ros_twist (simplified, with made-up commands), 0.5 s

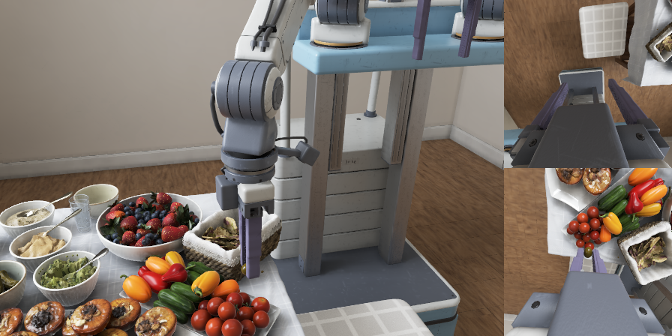R 775 -502 109, 0 0 -100, -100 -9 0, 17. L 558 -109 340, 0 0 -100, 0 -100 0, 80. Camera 1271 -607 491, -88 19 -42, 22 98 0

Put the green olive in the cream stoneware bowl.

right_twist: {linear: {x: -0.184, y: -0.119, z: 0.031}, angular: {x: 0.00, y: 0.00, z: 0.00}}
right_gripper: {position: 0.015}
left_twist: {linear: {x: 0.000, y: 0.000, z: 0.000}, angular: {x: 0.00, y: 0.00, z: 0.00}}
left_gripper: {position: 0.080}
